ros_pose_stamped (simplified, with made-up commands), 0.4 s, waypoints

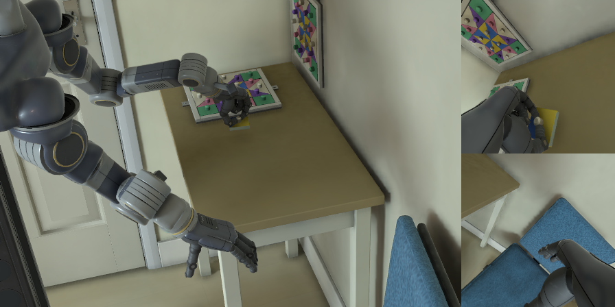R 342 -319 92, 0 0 -100, 100 0 0, 96, tips 15 -12 123, 21 106 124, 4 106 125, -13 107 122, -28 104 102. L 509 273 51, 4 2 -100, -82 -57 -5, 4, tips 18 -33 106, 18 -59 108, 6 -44 70, -10 -41 62, -21 -40 56. Base. Camera 226 -1346 1001, 13 83 -54, 97 -21 -9
right_pose: {position: {x: 0.3424, y: -0.3190, z: 0.0916}, orientation: {x: -0.707, y: -0.707, z: 0.001, w: 0.001}}
right_gripper: {position: 0.0960}
right_thumb: {thumb_x: 0.0149, thumb_y: -0.0120, thumb_z: 0.1231}
right_index: {index_x: 0.0211, index_y: 0.1056, index_z: 0.1242}
right_middle: {middle_x: 0.0039, middle_y: 0.1063, middle_z: 0.1253}
right_ring: {ring_x: -0.0125, ring_y: 0.1067, ring_z: 0.1216}
right_little: {little_x: -0.0281, little_y: 0.1044, little_z: 0.1022}
left_pose: {position: {x: 0.5086, y: 0.2728, z: 0.0513}, orientation: {x: -0.887, y: 0.462, z: -0.011, w: 0.020}}
left_gripper: {position: 0.0037}
left_thumb: {thumb_x: 0.0175, thumb_y: -0.0328, thumb_z: 0.1063}
left_index: {index_x: 0.0182, index_y: -0.0589, index_z: 0.1080}
left_middle: {middle_x: 0.0060, middle_y: -0.0441, middle_z: 0.0697}
left_ring: {ring_x: -0.0100, ring_y: -0.0411, ring_z: 0.0617}
left_little: {little_x: -0.0211, little_y: -0.0402, little_z: 0.0556}
base: {forward: 0.0000, left: 0.0000, turn_left: 0.000}

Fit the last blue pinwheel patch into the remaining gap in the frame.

right_pose: {position: {x: 0.3423, y: -0.3186, z: 0.0920}, orientation: {x: -0.707, y: -0.707, z: 0.001, w: 0.000}}
left_pose: {position: {x: 0.5077, y: 0.4219, z: 0.0520}, orientation: {x: -0.898, y: 0.440, z: -0.009, w: 0.017}}
left_gripper: {position: 0.0014}
left_thumb: {thumb_x: 0.0175, thumb_y: -0.0337, thumb_z: 0.1056}
left_index: {index_x: 0.0182, index_y: -0.0569, index_z: 0.1071}
left_middle: {middle_x: 0.0060, middle_y: -0.0441, middle_z: 0.0696}
left_ring: {ring_x: -0.0101, ring_y: -0.0411, ring_z: 0.0616}
left_little: {little_x: -0.0207, little_y: -0.0402, little_z: 0.0554}
